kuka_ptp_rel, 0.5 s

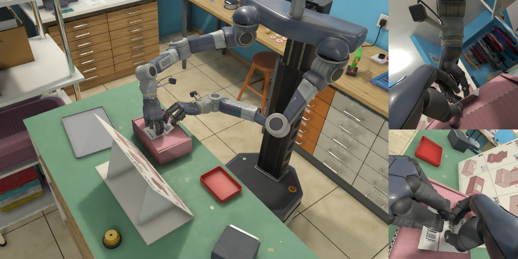R joints 39 76 -72 56 96 -70 -48, 628 -210 88, 0 1 -100, 52 85 1, 19, tips 16 31 123, 24 65 125, 6 65 124, -10 41 61, -21 40 55. L joints -18 48 -72 64 -53 -65 98, 576 -204 102, 83 -19 -53, -51 11 -85, 18, tips 16 -28 125, 23 -60 125, 6 -61 126, -10 -41 61, -22 -40 56. Torso joints 570. Base. Camera 1341 625 1068, -56 -49 -67, -68 73 3

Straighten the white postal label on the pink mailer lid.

R: PTP_REL {A1 0.04, A2 -0.04, A3 -0.02, A4 0.09, A5 -0.03, A6 0.03, A7 0.05}
R: GRIP(26.3)
R: SET_thumb({thumb_x 0.0, thumb_y -1.3, thumb_z 0.1})
R: SET_index({index_x -0.1, index_y 1.1, index_z 0.3})
R: SET_ring({ring_x 0.2, ring_y -0.2, ring_z 3.6})
R: SET_little({little_x -0.5, little_y -0.9, little_z 2.2})
L: PTP_REL {A1 0.52, A2 -0.63, A3 -0.08, A4 2.11, A5 0.00, A6 -0.90, A7 -1.37}
L: GRIP(13.5)
L: SET_thumb({thumb_x -1.2, thumb_y -1.8, thumb_z -0.1})
L: SET_ring({ring_x 0.1, ring_y 0.0, ring_z 3.7})
L: SET_little({little_x -0.3, little_y 0.1, little_z 1.2})
